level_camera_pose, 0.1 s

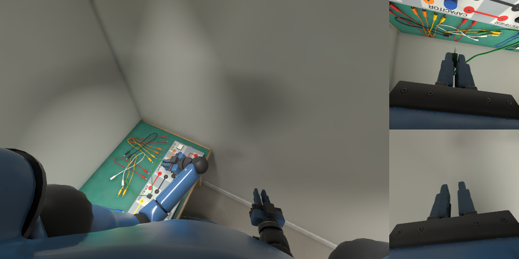R 253 645 144, 14 49 86, -99 0 16, 18. L -152 763 318, -78 56 27, -35 -5 -93, 10. Base. Camera 926, 0 82 57, 100 0 0
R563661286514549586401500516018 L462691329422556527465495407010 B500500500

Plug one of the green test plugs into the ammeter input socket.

L473697327426562526466499406000
